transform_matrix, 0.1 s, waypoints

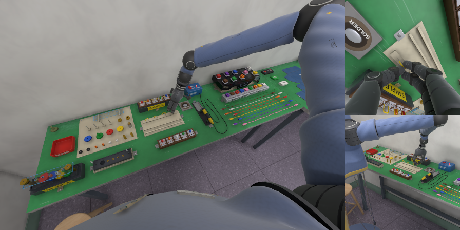R 702 -52 54, -9 29 -95, -90 39 20, 0, tips 0 -6 176, 15 10 178, -15 7 177. Base. Head -5 52. Camera 133 -11 729, 61 -5 -79, -8 -100 0
matrix: -0.435 -0.896 -0.088 0.702 -0.871 0.394 0.295 -0.052 -0.229 0.205 -0.952 0.054; gripper: 0.000; thumb: 0.000 -0.006 0.176; index: 0.015 0.010 0.178; middle: -0.015 0.007 0.177
base: 0.000 0.000 0.000
head: -0.083 0.909

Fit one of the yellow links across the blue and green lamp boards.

matrix: -0.445 -0.891 -0.092 0.699 -0.867 0.402 0.295 -0.054 -0.226 0.211 -0.951 0.086; gripper: 0.001; thumb: 0.000 0.000 0.174; index: 0.015 0.004 0.176; middle: -0.015 0.005 0.176
base: 0.001 0.000 0.001
head: -0.090 0.897
